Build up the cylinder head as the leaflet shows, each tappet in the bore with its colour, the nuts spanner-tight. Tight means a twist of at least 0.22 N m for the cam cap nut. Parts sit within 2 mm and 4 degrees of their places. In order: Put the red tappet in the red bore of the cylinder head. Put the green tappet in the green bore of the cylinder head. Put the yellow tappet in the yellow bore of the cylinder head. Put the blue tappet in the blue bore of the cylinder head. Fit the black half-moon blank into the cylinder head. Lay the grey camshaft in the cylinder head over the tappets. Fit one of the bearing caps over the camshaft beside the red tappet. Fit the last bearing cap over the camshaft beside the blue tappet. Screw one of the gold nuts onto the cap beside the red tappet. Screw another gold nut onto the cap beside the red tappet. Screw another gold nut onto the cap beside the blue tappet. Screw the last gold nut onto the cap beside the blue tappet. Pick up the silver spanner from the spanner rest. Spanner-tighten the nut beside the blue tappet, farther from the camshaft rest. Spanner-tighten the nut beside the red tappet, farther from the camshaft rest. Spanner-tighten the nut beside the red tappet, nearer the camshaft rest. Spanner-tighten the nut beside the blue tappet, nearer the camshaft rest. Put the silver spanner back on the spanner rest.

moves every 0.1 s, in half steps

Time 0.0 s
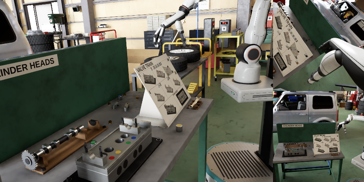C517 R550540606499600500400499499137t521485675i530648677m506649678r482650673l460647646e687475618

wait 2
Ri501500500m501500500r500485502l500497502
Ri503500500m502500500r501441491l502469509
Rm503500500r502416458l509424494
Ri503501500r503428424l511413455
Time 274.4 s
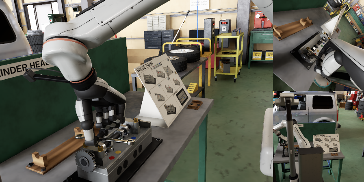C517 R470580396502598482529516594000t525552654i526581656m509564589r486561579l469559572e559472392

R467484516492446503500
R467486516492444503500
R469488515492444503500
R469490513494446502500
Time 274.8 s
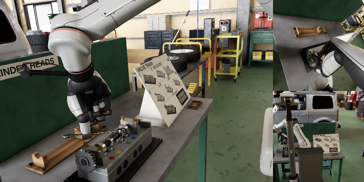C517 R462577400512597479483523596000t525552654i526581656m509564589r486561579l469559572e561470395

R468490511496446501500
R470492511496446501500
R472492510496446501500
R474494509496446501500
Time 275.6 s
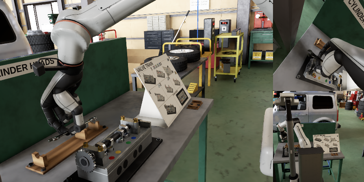C517 R450576404526596493417526550000t525552654i526581656m509564589r486561579l469559572e561470400

R479500505499448503500
R481500507499452503500
R483500506498454505500
R485500505498456505500
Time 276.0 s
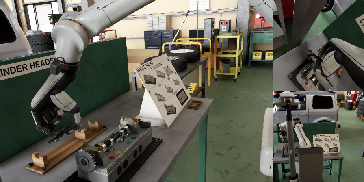C517 R445576406525597503404524516000t525552654i526581656m509564589r486561579l469559572e559471403

R487502505498458505500
R487504505498458505500
R489504506498460505500
R491504505498462505500
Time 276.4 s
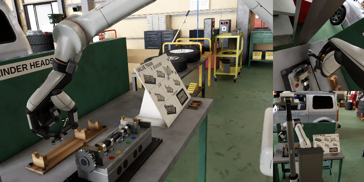C517 R441577407520597511404522485000t525552654i526581656m509564589r486561579l469559572e558473406

R492504503498464505500
R491504505497462503500
R493504505495464504500
R493506505496464506500
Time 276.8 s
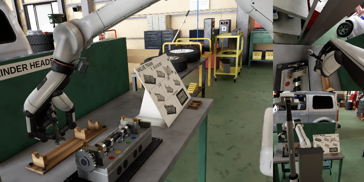C517 R439578408515598514410519461000t525552654i526581656m509564589r486561579l469559572e555476408

R496506506496462506500
R496508506493462505500
R494508506493462505500i502489495
R496510508491462505500
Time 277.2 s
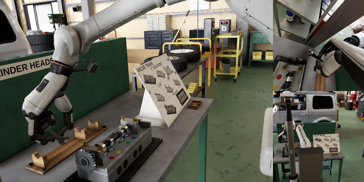C517 R436581409505599514427513433000t525552654i526582656m509564589r486561579l469559572e552480412

R498510507491460505500
R499512509491458505500
R499516509489456506500
R500518511487456507500
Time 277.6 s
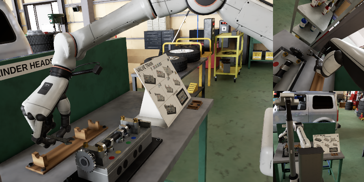C517 R435584410497600509449507414000t525552654i526582656m509564589r486561579l469559572e547488417

R503520514485456505500
R505522513482458504500
R506522511486468503500
R509518507490480501500
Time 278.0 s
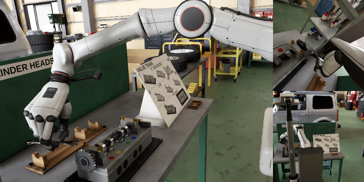C517 R435589412491600496479495402000t525552654i526581656m509564589r486562579l469559572e541503423

R508510504494490500500
hold
hold
hold
hold
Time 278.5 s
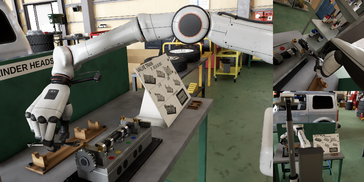C517 R435590412492599494482493402000t525552654i526581656m509564589r486561579l469559572e540507424

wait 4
R504496501
hold
hold
hold
